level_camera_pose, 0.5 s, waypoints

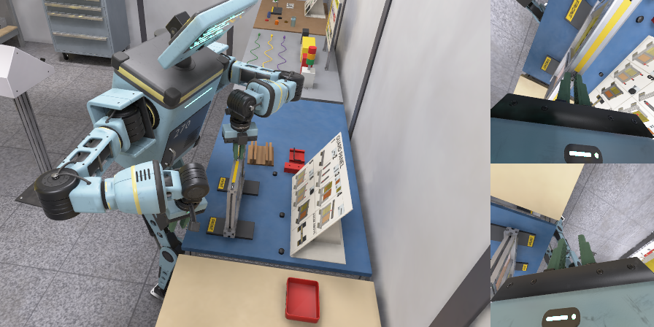R -143 813 713, -26 95 14, -82 -14 -55, 24. L 26 786 1020, 0 100 0, 97 0 24, 8. Base. Camera 1043, 4 63 78, 100 -6 0
R464703428474595514418486445024 L506696505500600500597500524008 B500500500

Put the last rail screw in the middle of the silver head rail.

L506697505500600500596500474000
